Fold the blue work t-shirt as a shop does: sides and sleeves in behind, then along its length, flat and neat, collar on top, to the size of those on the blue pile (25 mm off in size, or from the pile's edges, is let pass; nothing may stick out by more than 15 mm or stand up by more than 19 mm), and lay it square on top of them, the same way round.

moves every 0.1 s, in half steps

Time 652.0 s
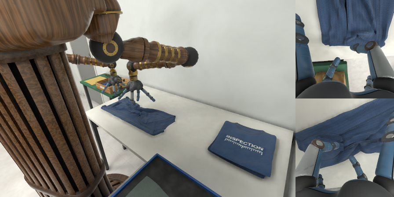C528 R464640507498600495526505596055t500463679i646500658m500537679r354500657e549549452 L412650575500600500492500400053t500537679i645500659m500464679r354500658e318548541

hold
hold
hold
hold
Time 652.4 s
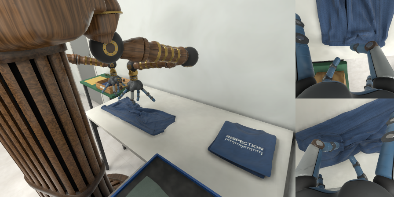C528 R464640507498600495526505596055t500463679i646500658m500537679r354500657e549549452 L412650575500600500492500400053t500537679i645500659m500464679r354500658e318548541

R494504507502504499500t500505500m500494500 L501504497500504500500t500495500m500504500
R489508515502510499500t500511500m500489500 L504510498501510497500
R485512521503516501500t500512500m500488500 L506514500501512497500t500495500m500504500
R483516527504518500500t500502499m500496498r501500501 L505516502501514497500t500499500m500501500e511506500
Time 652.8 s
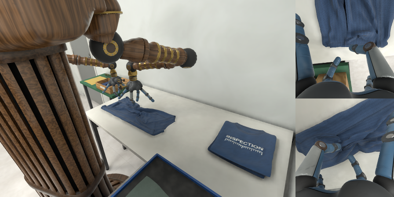C528 R462642510498600496533504594038t500472679i646500658m500529679r354500657e547552454 L413652575501600500486501401045t500532679i645500659m500467679r354500658e319549541

R482520529504520500500t500509496i497500502m500485493r505500504 L504520500503516497500t500495498i500500499m500507497r502500502e511508500
R481524527506520500500t500501500i500500499m500499500r501500500 L504522500503514497500t500498500i501500499m500502500r500500499e508510499
R482528525506518500500t500509497i499500501m500489496r503500502 L504524498503512497500t500496499i501500499m500504499r501500500
R486530523504518500500t500513494i499500501m500482491r506500505 L504524498503512497500t500493497i499500500m500510496r503500503
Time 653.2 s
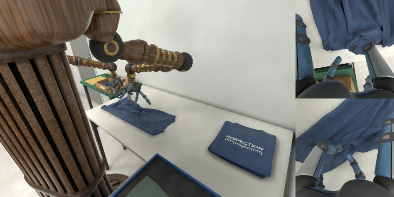C528 R458648517498600500547501589025t500477677i641500662m500522677r357500659e543557457 L414657576503600502475503403038t500529678i642500661m500471678r357500660e320550540

R489532520503518503500t500499501i505500495m500503502r497500498e483524507 L503526497501510497500t500499500i503500497m500500501r497500497
R491534515503516503500t500498502i503500497m500502502r498500499 L502526495501508497500t500503501i505500496
R492536512503514501500t500502500i499500500m500497499r503500502 L500524496503506497500i507500494
R493536509503512501500t500497502i503500498m500506503r498500498 L498524496503506497500i505500496
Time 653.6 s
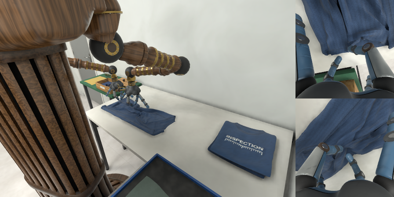C528 R456654521496600501556501583019t500479677i644500659m500518676r355500659e540563458 L415663575505600502469504405036t500528678i643500661m500472678r355500659e320554539

R496534506503510501500 L499522498
R497534503503508501500m500510505 L499518498500502500500
R498530501 L501514497
R499522498503504501500t500499501 L501512497502500499500
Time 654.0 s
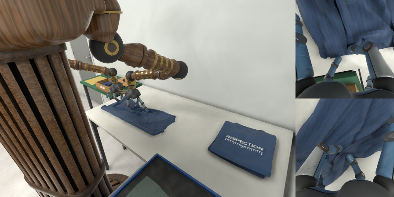C528 R455663523496600502562501578026t500477678i646500657m500523678r354500658e537568457 L415668575506600503467504406039t500529678i646500658m500471679r354500657e321557538

R499510498 L499506498
R499502498
L499498498
hold
Rt500503500m500498501 Lt500498500m500502500
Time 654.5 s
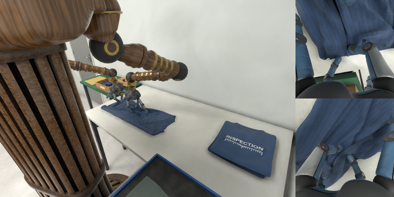C528 R455665523495600503563500578027t500476679i646500657m500523678r354500657e537570456 L415669575506600503467505406039t500529678i646500658m500471679r354500657e321558538

Rt500506500m500496501 L499498498500502500500t500496500m500504500
Rm500495500 Lm500505500
Rt500506500m500494500 L501498497t500496500m500505500
Rt500506500m500494500 Lt500496500m500505500
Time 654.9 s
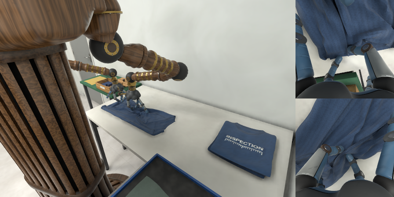C528 R455665523495600503563500578017t500482679i646500657m500519679r354500657e537570456 L415669575506600503466505406031t500525678i646500658m500475679r354500657e321558538

Rt500506500m500494500 L500498496500502500500t500496500m500505500
Rt500506499m500493499 Lt500496500m500505500
R498498496t500506499m500493499 L498498496500502500500t500496500m500505500
Rt500505500m500494499 L501498497t500496501m500505500
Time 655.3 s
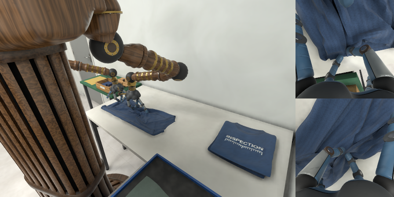C528 R455665523495600503563500578004t500489679i646500657m500513679r354500657e537570456 L415669575506600503465505407022t500521679i646500658m500480679r354500657e321558538

Rt500504500m500494499 L501500497500502500500t500496501m500506500
Rt500506500m500492501 Lt500495500m500506500
Rt500507500m500491500 L500498496500502500500t500494499m500506499
Rt500508499m500491498 Lt500494499m500506499
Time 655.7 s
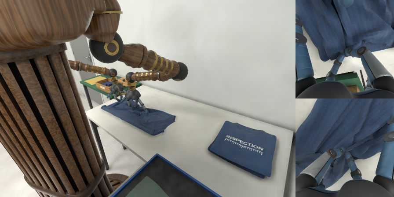C528 R455665522495600503563500578001t500491682i646500657m500511684r354500657e537570456 L416669574506600503463505407009t500515679i646500658m500487679r354500657e321558538

Rt500515491i496500503m500478488r503500503 L499498498t500495500m500506500
Rt500524484i493500506m500464478r508500506 Lt500496500m500505500
Rt500530479i492500506m500454469 Lt500495500m500506501
Rt500530480i492500506m500456470r508500506 Lt500494499m500508500
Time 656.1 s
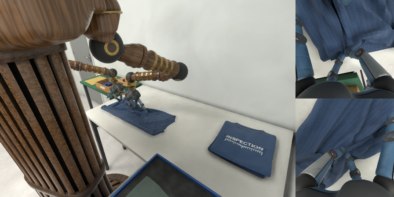C528 R455665522495600503563500578000t500491682i640500662m500510683r361500663e537570456 L415669574506600503463505407001t500511680i646500658m500491681r354500657e321558538

Ri492500506r508500506 Lt500493499
Ri492500505r508500505 Lt500492495m500512495r501500501
R499500498i492500505r508500505 Lt500481489i496500503m500526486r506500505
Ri492500505r508500505 Lt500473482i493500506m500539475r508500506
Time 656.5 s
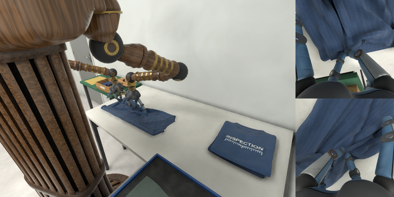C528 R455665522495600503563500578000t500491682i632500668m500509683r369500668e537570456 L415669574506600503463505407000t500512682i645500658m500492683r354500658e321558538

Ri492500505r508500505 Lt500470480i492500506m500542471r508500506
Ri492500505r508500504 Lt500470480i492500506r508500506
Ri491500504r509500504 Li492500506r508500506
Ri492500504r508500504 Li492500505r508500505
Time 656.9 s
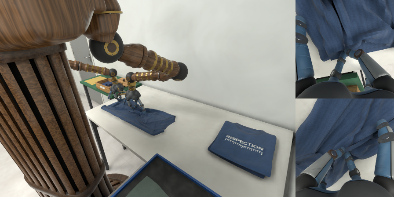C528 R455665522495600503563500578000t500491682i621500674m500509683r379500674e537570456 L416669574506600503463505407000t500513682i635500666m500495682r365500666e321558538

R499498498 Li492500505r508500505
Li492500505r508500505
Li492500505r508500504
Li491500505r508500504
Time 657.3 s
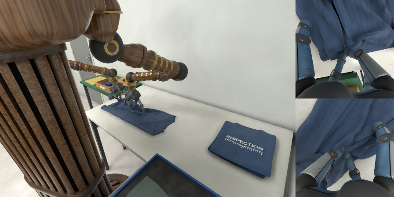C528 R455665522495600503563500578000t500491682i616500677m500509683r384500677e537570456 L416669574506600503463505407000t500513682i626500672m500495682r375500672e321558538

Ri499500500 Li492500504r507500504
Lr505500503
Li495500502r505500503
R500496500e498492510 L500496500e506494504
